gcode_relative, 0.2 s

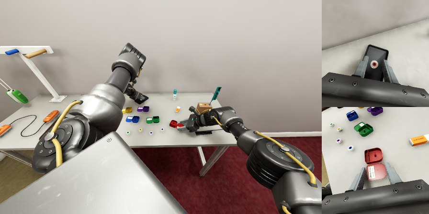R 517 270 15, -24 69 -68, 94 33 0, 51. L 518 679 33, 64 12 -76, 17 -98 0, 38. Camera 110 58 577, 54 51 -67, 69 -72 0

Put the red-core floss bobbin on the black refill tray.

T1 G91 G1 X0.0 Y0.0 Z0.0 A0.0 B0.0 C0.0 S47.9
T2 G91 G1 X-0.1 Y1.2 Z10.3
